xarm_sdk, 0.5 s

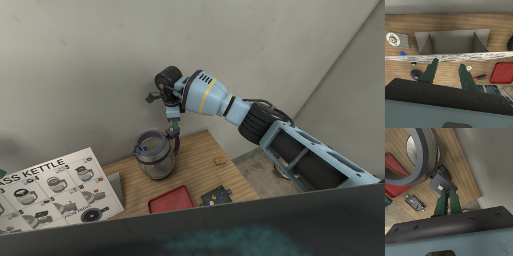R 515 13 232, 1 -1 -100, 100 0 1, 8. L 312 514 301, -1 0 -100, 9 -100 0, 48. Base. Camera 95 -10 641, 69 -8 -72, -12 -99 0
right.set_servo_cartesian([514.9, 12.6, 231.6, 179.6, 0.6, 90.1])
right.set_gripper_position(60)
left.set_servo_cartesian([312.3, 514.1, 300.9, -179.9, 0.4, 5.3])
left.set_gripper_position(369)
base.move(0.0, 0.0, 0.0)

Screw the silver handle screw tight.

right.set_servo_cartesian([515.0, 14.0, 231.9, 179.6, 0.5, 89.8])
right.set_gripper_position(176)
left.set_servo_cartesian([312.0, 514.5, 300.7, -179.9, 0.4, 5.3])
base.move(-0.1, 0.1, 0.0)
